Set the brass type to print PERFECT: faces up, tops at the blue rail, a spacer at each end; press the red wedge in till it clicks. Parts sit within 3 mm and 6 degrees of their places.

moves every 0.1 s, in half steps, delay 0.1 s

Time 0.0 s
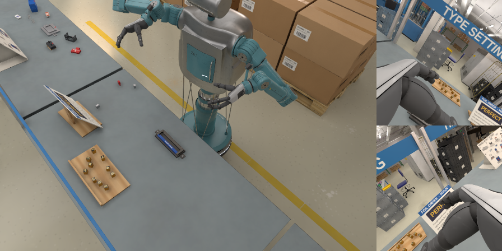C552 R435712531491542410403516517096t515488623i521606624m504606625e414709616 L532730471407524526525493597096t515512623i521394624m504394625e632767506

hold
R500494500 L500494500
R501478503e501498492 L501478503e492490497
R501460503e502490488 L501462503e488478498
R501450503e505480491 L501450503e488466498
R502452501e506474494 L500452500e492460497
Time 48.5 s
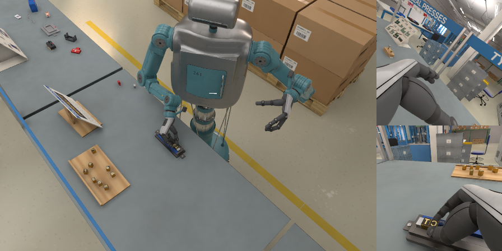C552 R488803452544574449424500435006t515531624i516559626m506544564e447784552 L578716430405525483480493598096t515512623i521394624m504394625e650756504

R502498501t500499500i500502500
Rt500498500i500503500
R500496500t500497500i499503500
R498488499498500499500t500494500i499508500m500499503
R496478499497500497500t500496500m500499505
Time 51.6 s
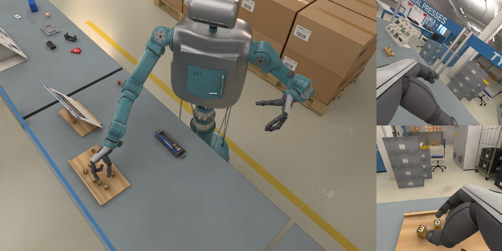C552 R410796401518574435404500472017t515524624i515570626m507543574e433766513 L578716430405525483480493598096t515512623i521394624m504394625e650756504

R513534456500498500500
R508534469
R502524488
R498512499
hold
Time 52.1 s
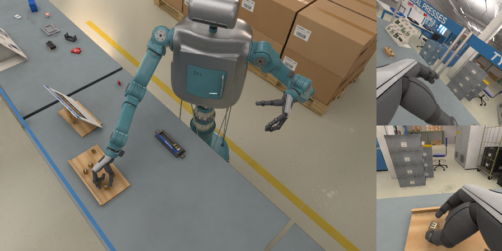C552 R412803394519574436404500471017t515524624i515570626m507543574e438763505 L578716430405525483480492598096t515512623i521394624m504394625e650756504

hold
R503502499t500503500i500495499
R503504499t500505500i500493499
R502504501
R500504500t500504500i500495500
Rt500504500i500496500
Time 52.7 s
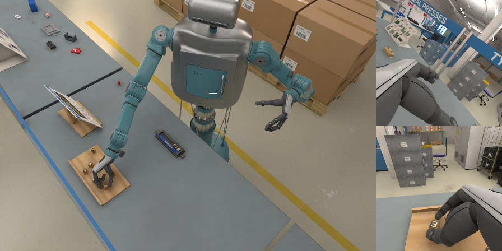C552 R412804394519574436404500471011t515528624i515564625m507543574e439763504 L578716430405525483480493598096t515512623i521394624m504394625e650756504

Rt500504500i500496500
Rt500504500i501495500
Rt500501500i500498500
Rt501505498i501495498m500500498
R500494500t501506498i501494498m500500497
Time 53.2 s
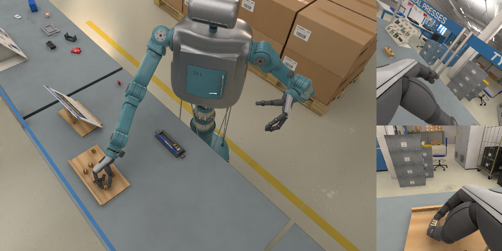C552 R412804394519574436404500471006t515531625i516561626m507543574e439763504 L578716430405525483480493598096t515512623i521394624m504394625e650756504

R500482500t501508498i501492498m500500497
R503462503m500500497
R506442506i501493498m500500497
R521444520500496500500m500500497
R544464538500492500500m500500497e479520544
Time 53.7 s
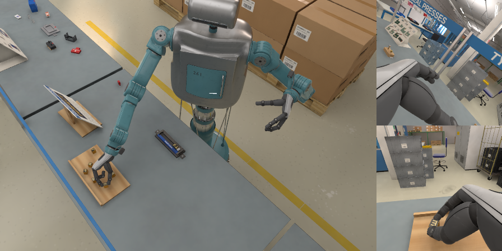C552 R413797395519574436404500471005t515531624i516560626m507543570e437764506 L578716430405525483480492598096t515512623i521394624m504394625e650756504

R572486557503486499500
R589496574501484498500m500500497
R601500584500482500500
R604502587500482500500
R603502585500480500500m500501499e499526571
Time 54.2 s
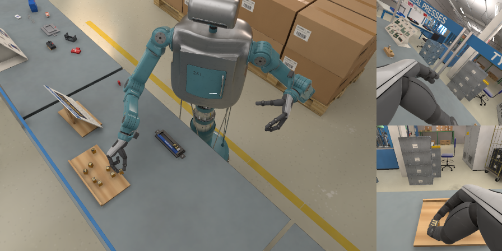C552 R431792411526574438408500461005t515531624i516560625m507543566e434772522 L578716430405524483481492598096t515512623i521394624m504394625e650756504

R603502585501480498500e501520568
R604502585501480498500e506520563
R604502585500482500500e511520561
R604502585500482500500
R604502585501480498500
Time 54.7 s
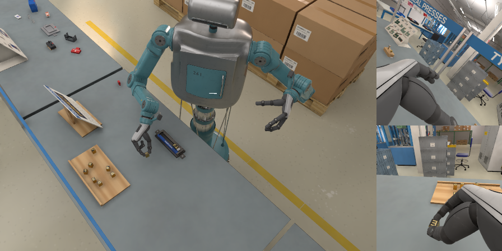C552 R459792434536574443416499446006t515531624i516560625m507544565e436778539 L578716430405524483481492598096t515512623i521394624m504394625e650756504

R599502581501482498500
R588502571500484500500e522510541
R566514554500488500500e514506534
R538530532500492500500
R518538515
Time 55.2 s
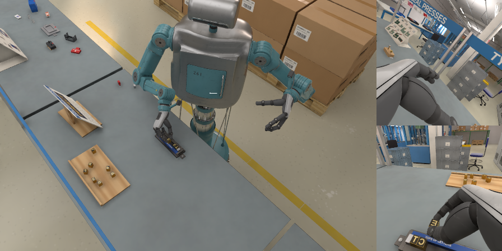C552 R482793454543574449424499435006t515531624i516560625m507544565e441782552 L578716430405524483480493598096t515512623i521394624m504394625e650756504

R507532504503498499500
R502520501
hold
hold
hold
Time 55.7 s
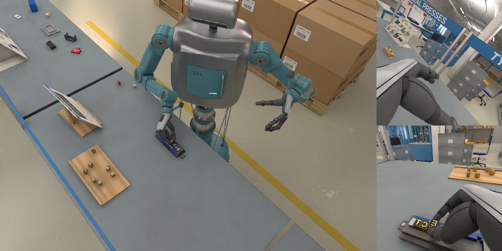C552 R485799456545575451426501433006t515531624i516560625m507544565e442782555 L578716430405525483480492598096t515512623i521394624m504394625e650756504

R500500500498500499500
R501502498498502499500
R501502498498504499500
R501502498
R501504498
R501504498
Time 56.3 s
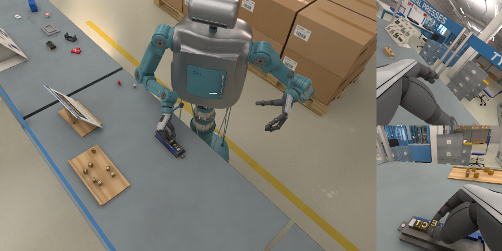C552 R485800455544574449424500434006t515531624i516560625m507544565e443783556 L578716430405525483480492598096t515512623i521394624m504394625e650756504

R500506500
R503508499
R503510499
R503508497
R501508496
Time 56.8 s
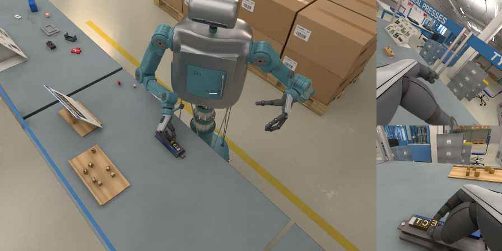C552 R485802455544574449424500435006t515531624i516560625m507544565e444783556 L578716430405525483480492598096t515512623i521394624m504394625e650756504

hold
hold
hold
R500500500501500503500t500504499i500497499
Rt500501500i500499500
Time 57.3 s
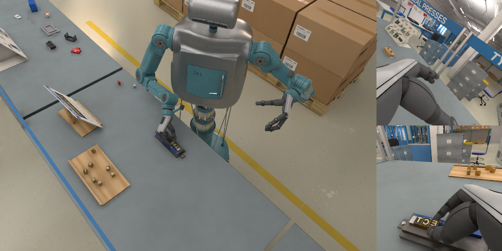C552 R486803454544574449424500434006t515531624i516560625m507544565e445783556 L578716430405525483480493598096t515512623i521394624m504394625e650756504

R500500500501500503500t500499500i500501500
Rt500498500i500502500
R500498500502500501500t500498500i500502500
R500494500t500497500i499503500
R500488500498500499500t501497500i500503500
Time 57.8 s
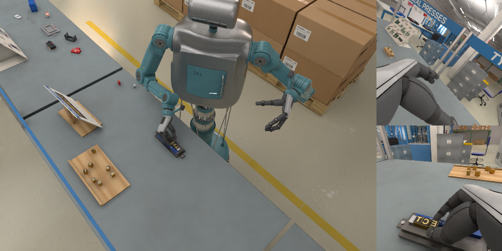C552 R485803455543575450425500434009t515529625i516562626m507544565e445783555 L578716430405525483480493598096t515512623i521394624m504394625e650756504

R498478499497500497500t500499500i500504500m500499503
R489462496500496500500m500498504
R475450487506492506500m500497505e465486461
R446462474515486513500m499500506e439472442
R418480460523480520500e422456436
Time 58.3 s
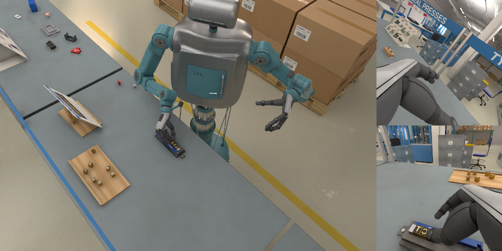C552 R483795454544576452426499432012t515527625i515566626m507542568e441782552 L578716430405524483480493598096t515512623i521394624m504394625e650756504

R398492451527474528500m500501504e416440436
R389494448527470532500e422432438
R385496447527470534500m500501502e433432442
R385496445524470535500
R387498446522470537500
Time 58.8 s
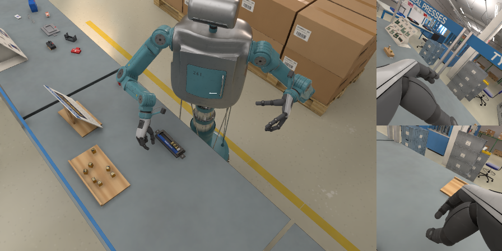C552 R456793442530593480444500417012t515527625i516567626m507543574e422767535 L578716430405525483480493598096t515512623i521394624m504394625e650756504

R387498448521470539500
R388498450518470542500
R388500450515470543500
R388502450511470542500
R388502450511470542500
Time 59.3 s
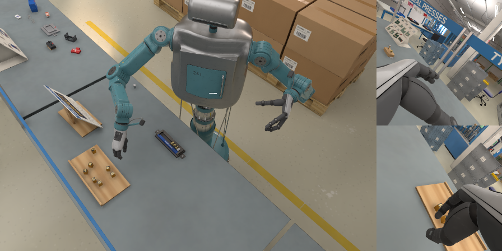C552 R425793429497600501469500405013t515527625i516567626m506544575e416754522 L578716430405525483480493598096t515512623i521394624m504394625e650756504

R389502453509470543500
R393502454504470544500
R404504460501472540500
R420504467501476534500
R450504479501484523500
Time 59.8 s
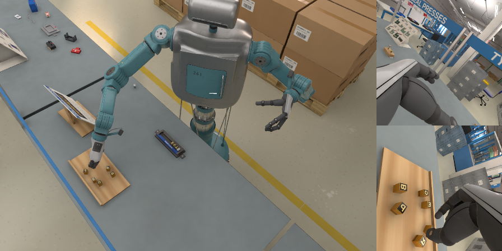C552 R395793416460592502495500400013t515527625i516567626m506544575e417747511 L578716430405525483480493598096t515512623i521394624m504394625e650756504

R475502487
R491500495499498504500
hold
hold
hold
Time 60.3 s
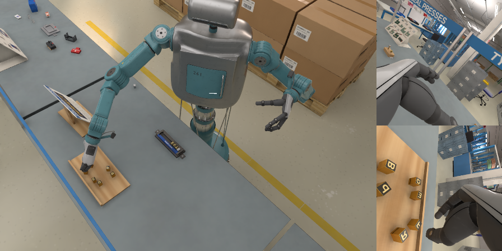C552 R387793413451587499502500400013t515527625i516567626m506544575e418745509 L578716430405525483480493598096t515512623i521394624m504394625e650756504

hold
R502502501
hold
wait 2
R496508499
R494518500
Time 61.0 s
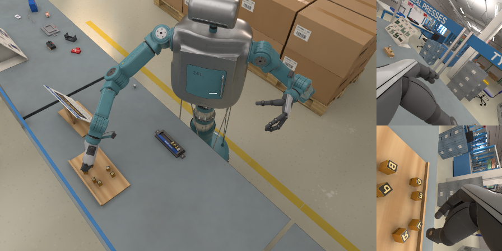C552 R388793413451587499502500400013t515527625i516567626m506544575e418745509 L578716430405525483480493598096t515512623i521394624m504394625e650756504

R492534499499498502500
R489546501
R492540499
R496526499
R500512500
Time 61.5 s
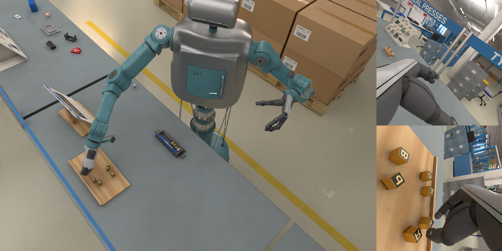C552 R386802413450587498503500400013t515527625i516567626m506544575e420748508 L578716430405525483480492598096t515512623i521394624m504394625e650756504

hold
hold
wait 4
R498498499
hold
hold
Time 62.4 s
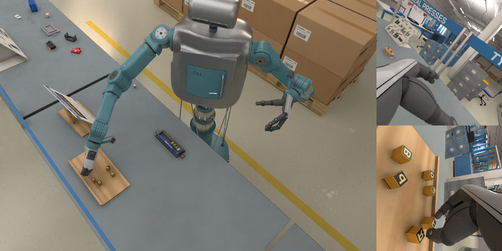C552 R385803413450587498503500400013t515527625i516567626m506544575e421748507 L578716430405525483480493598096t515512623i521394624m504394625e650756504

hold
R502502501t500506500i500494500
R502504501
R500506500i500494500
R500506500t500505500i500494500
Rt500503499i500496499m500500499
Rt501507497i501492497m500500497
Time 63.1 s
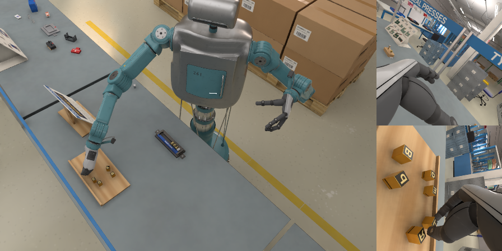C552 R386803413450587498503500400006t515531625i515562626m506544575e421748507 L578716430405524483480493598096t515512623i521394624m504394625e650756504

R500502500
Rt501510498i501491498m500500497
Rt501509498m500500497
R500492500m500500497
R500482500
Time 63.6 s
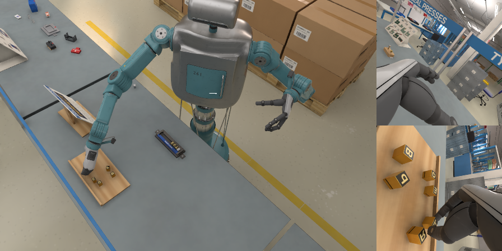C552 R386804413450587498503500400005t515532624i515560626m506544571e421748507 L578716430405524483480493598096t515512623i521394624m504394625e650756504

R502460501m500500497
R507440504500496500500
R522442511500484500500e467480529
R545464523502470501500m500500497
R568486535502456501500
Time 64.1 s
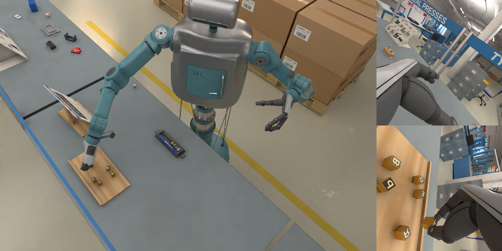C552 R388793414450586496508500400005t515532624i515561626m506544567e416745511 L578716430405524483480493598096t515512623i521394624m504394625e650756504

R584500545501444498500
R592502547501438498500
R594502548501436498500
R594502548501436498500
R593502550501434498500
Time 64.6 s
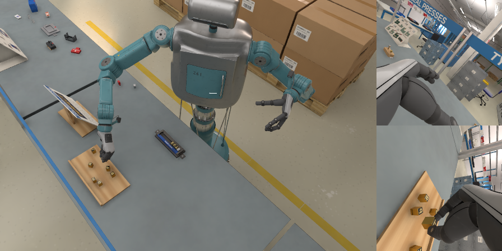C552 R409791424457586473554500416005t515532624i515561626m506544565e407744527 L578716430405524483481493598096t515512623i521394624m504394625e650756504

R594500548500434500500
R592500547500436500500
R590502545501436498500
R590500545501436498500
R590500545501434498500
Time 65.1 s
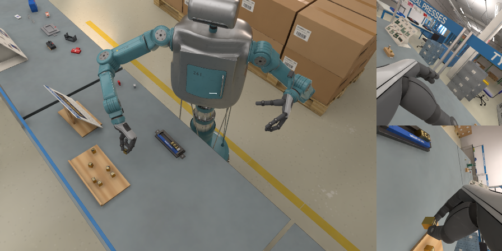C552 R434791436479586454591501459005t515532624i515561626m506544565e404741534 L578716430405524483480492598096t515512623i521394624m504394625e650756504

R590500545501434498500
R591500543501436498500
R592502541501436498500
R590500540500436500500e518514460
R590500540502436501500e521512454
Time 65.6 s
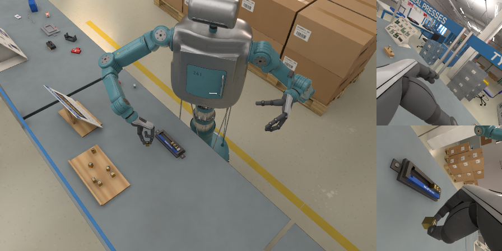C552 R459791448508586450599500517005t515532624i515561626m506544565e407744531 L578716430405525483480493598096t515512623i521394624m504394625e650756504

R584500538502440501500
R577502534501446498500
R559512526500458500500
R535530516500474500500
R516536508502488501500
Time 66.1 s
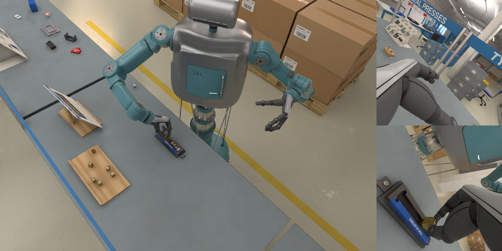C552 R480792458531586461578500563005t515532624i515561626m506544565e413749520 L578716430405525483480493598096t515512623i521394624m504394625e650756504

R505532504
R500520500500500500500
hold
hold
hold
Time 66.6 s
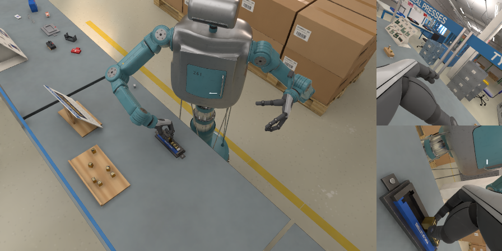C552 R483799459533587463574500567005t515532624i515561626m506544565e416752519 L578716430405525483480492598096t515512623i521394624m504394625e650756504

R501500496501498498500
R503500492503494497500
R505502491505494497500
hold
R503502499
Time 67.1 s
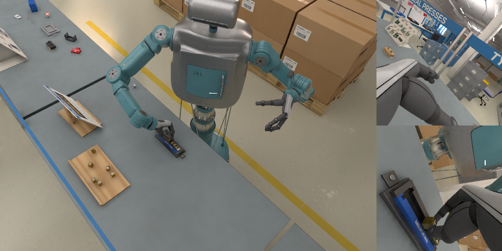C552 R483799458536587466572497569005t515532624i515561626m506544565e417752516 L578716430405525483480492598096t515512623i521394624m504394625e650756504

R500504500
R500506500
R501508498
R503510497
R503510497
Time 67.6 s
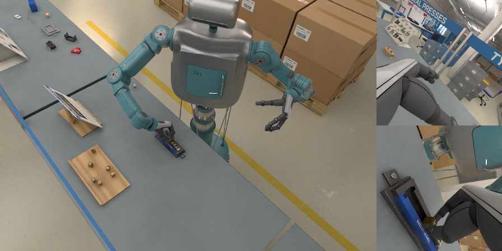C552 R484801457536587466572497569005t515532624i515561626m506544565e418753516 L578716430405525483480492598096t515512623i521394624m504394625e650756504

R503508499i502490497
hold
R500502500
hold
hold
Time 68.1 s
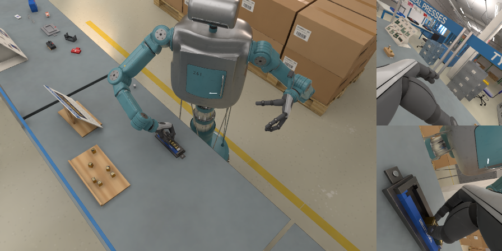C552 R484802457536587466572497569005t515532624i516560626m506544565e419753516 L578716430405525483480493598096t515512623i521394624m504394625e650756504

Rt501506499i501493498
R501500498502500501500t500502499i500497499
R501500498503500503500t500499500i500501500
Rt500499500
R500498500t500498500i500502500
R500496500t500498500i500502500
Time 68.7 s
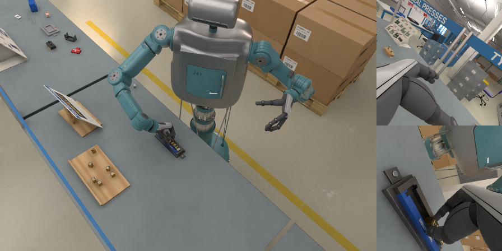C552 R484802457535588467572497569007t515531625i516562626m506544565e419753515 L578716430405525483480492598096t515512623i521394624m504394625e650756504

R500486500498500499500t500495500i500506500m500500501
R497476501497500497500t500493500i499508500m500498503
R494464500499506497500t500496500i499506499m500498504
R491456497502514501500m500498504
R481468494506528506500m500499504
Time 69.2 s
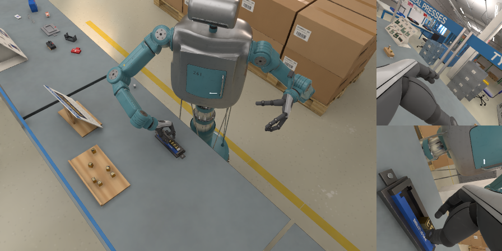C552 R484798457535587466573497568016t515524625i515569626m507543567e417752516 L578716430405525483480493598096t515512623i521394624m504394625e650756504

R472488491512542508500m500500502e475480519
R464498488515552507500m500500502
R460498487515556507500m500501502
R458498486517558506500i500499500
R456500486518560504500m500501502
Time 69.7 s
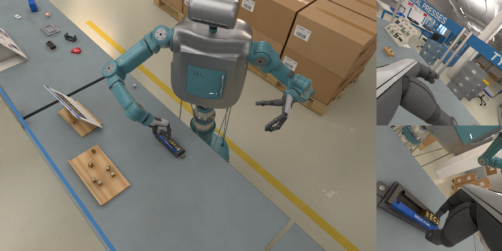C552 R475793454516592465593498535016t515524625i515570625m507542571e411747521 L578716430405525483480492598096t515512623i521394624m504394625e650756503

R457500484518560504500
R457500484516558501500m500501502
R455498483518558497500
R454500485518560496500
R453500484516560495500
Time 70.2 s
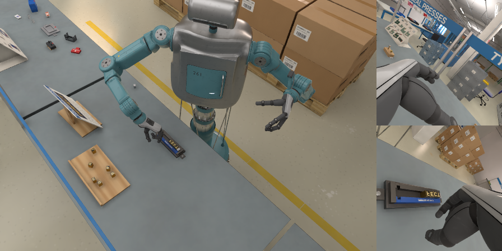C552 R463793451498597477598498482017t515524625i515569625m507543574e408744526 L578716430405524483480493598096t515512623i521394624m504394625e650756503

R453500484516560495500
R453500484515558492500
R453500484514558490500e491486514
R452500486513560487500
R450500486511560487500
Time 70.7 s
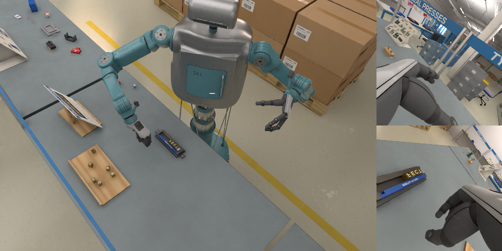C552 R450794447497600494575499433017t515524625i515569625m507543574e405741530 L578716430405525483480493598096t515512623i521394624m504394625e650756504

R450502486509558484500
R450500486509558484500
R449502487508560484500
R449502489506560483500
R449502489501558484500
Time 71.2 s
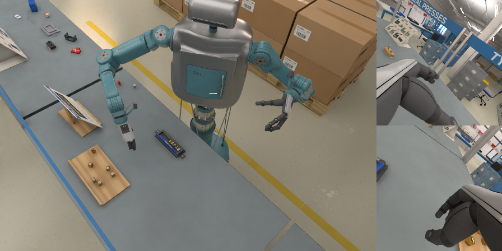C552 R438794443510599502529499404017t515524625i515569625m507543574e404740534 L578716430405524483480492598096t515512623i521394624m504394625e650756504

R450502492501558484500
R450504492499560483500
R451504490497560482500
R450504492496560482500
R452502492493560483500
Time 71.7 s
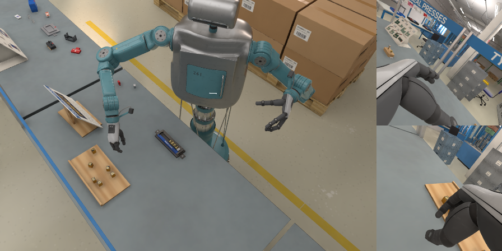C552 R425794440525597493475499403017t515524625i515569625m507543574e403740538 L578716430405525483480493598096t515512623i521394624m504394625e650756504

R454502493490560484500
R454504493490558486500
R454504493487558487500e504514506
R456504494487560487500
R458504494487560489500
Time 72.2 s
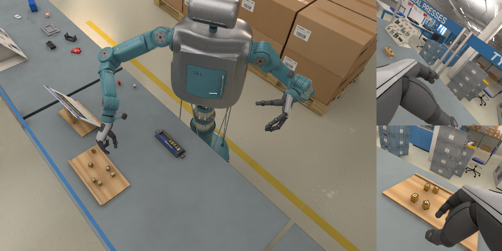C552 R412795438529591470429499430017t515524625i515569625m507543574e404743542 L578716430405525483480492598096t515512623i521394624m504394625e650756504

R458504492484560491500
R458504492484560492500
R458504492483560494500
R460504493482560496500
R461506491482558498500
